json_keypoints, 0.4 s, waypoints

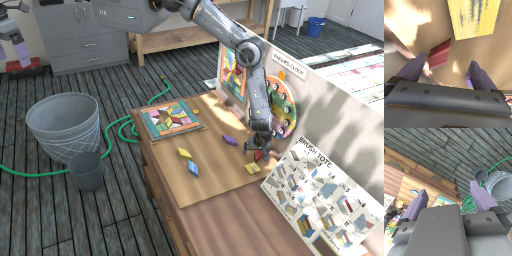R 529 -77 635, 0 0 -100, 0 -100 0, 94. L -1 626 54, -35 -15 -93, 39 -92 0, 94. Base. Camera 1057 757 1034, -71 -31 -63, -41 91 1
{"right": {"points": [528.8, -77.0, 754.9, 528.7, -20.0, 634.9, 528.7, -134.0, 634.9]}, "left": {"points": [40.2, 644.2, 164.8, 20.8, 573.6, 54.0, -23.8, 678.0, 53.5]}, "base": [0.0, 0.0, 0.000]}

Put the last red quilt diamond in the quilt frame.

{"right": {"points": [529.0, -76.8, 754.7, 528.9, -19.7, 634.7, 528.9, -133.7, 634.6]}, "left": {"points": [38.4, 643.2, 157.3, 18.9, 572.9, 46.4, -25.3, 677.5, 46.1]}, "base": [-0.4, -0.2, 0.000]}
